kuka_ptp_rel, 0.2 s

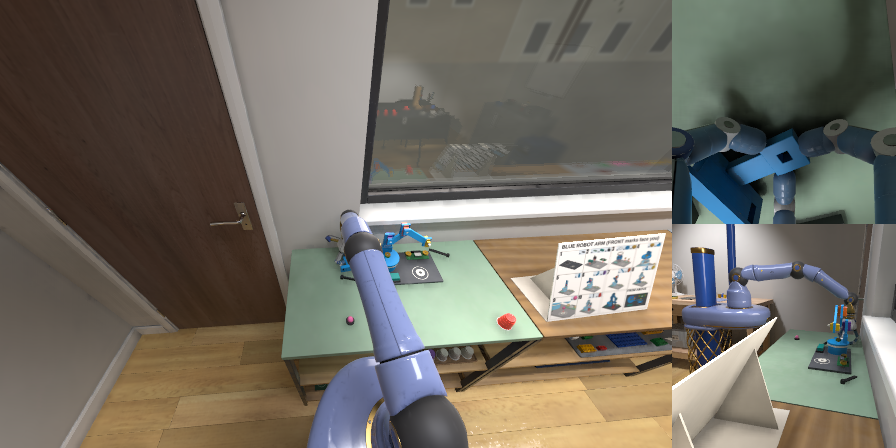R joints -10 76 -16 48 19 58 48, 683 42 804, -1 1 -100, 62 -78 -1, 29, tips 0 -24 132, 18 10 131, -20 12 131. Torso joints 590. Base. Camera 25 145 1622, 74 -6 -66, -8 -100 0

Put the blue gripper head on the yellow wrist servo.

PTP_REL {A1 3.39, A2 -7.63, A3 4.02, A4 11.13, A5 2.83, A6 -3.56, A7 -6.37}
GRIP(14.5)
